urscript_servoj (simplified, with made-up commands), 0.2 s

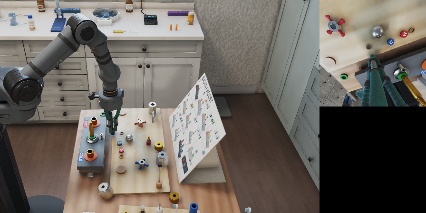R joints 50 -82 50 114 -5 19 5, 451 54 45, 0 0 -100, 37 -93 0, 10. Torso joints 869. Base. Camera 532 -1168 1093, 9 79 -60, 100 -8 4
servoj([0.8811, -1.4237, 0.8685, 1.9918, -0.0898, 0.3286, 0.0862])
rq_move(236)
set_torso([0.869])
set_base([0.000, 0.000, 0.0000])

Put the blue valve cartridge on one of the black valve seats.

servoj([0.8758, -1.4185, 0.8104, 2.0117, -0.1005, 0.3722, 0.0748])
rq_move(242)
